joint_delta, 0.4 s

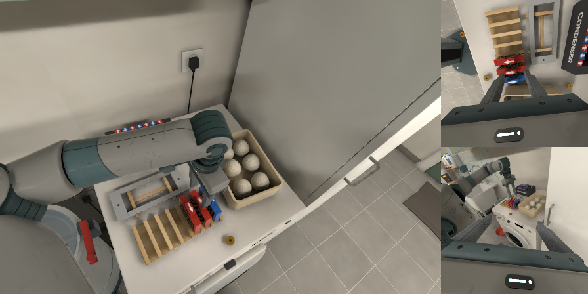R joints 15 65 36 129 -46 86 4, 362 -315 341, 23 87 -43, 85 -40 -34, 128. L joints 94 49 -83 123 97 -97 15, 502 227 136, 2 1 -100, 87 50 2, 56. Torso joints 660. Base. Camera 241 261 701, 59 -14 -79, -4 -99 14

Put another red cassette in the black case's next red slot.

R500499501500500500500500 L490495497514495508523500 B500500500
